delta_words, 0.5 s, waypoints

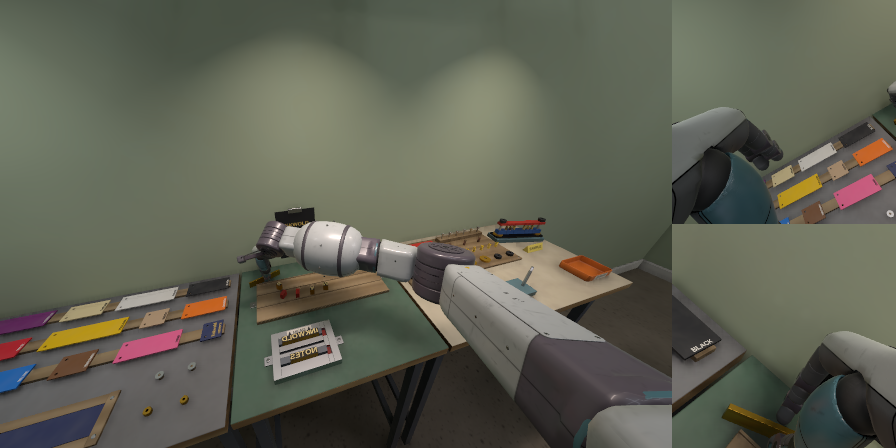R -262 568 640, -3 100 3, -51 -4 86, 3, tips 22 42 153, 24 75 155, 8 54 93. L -507 118 181, 0 100 0, 35 0 -94, 119, tips 22 14 152, 30 -130 154, 6 -130 154. Camera 596, 0 48 88, 100 0 0

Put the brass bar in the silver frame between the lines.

R down 1 close 3t499503501i501495500m501500499 L down 1 tipaway 0
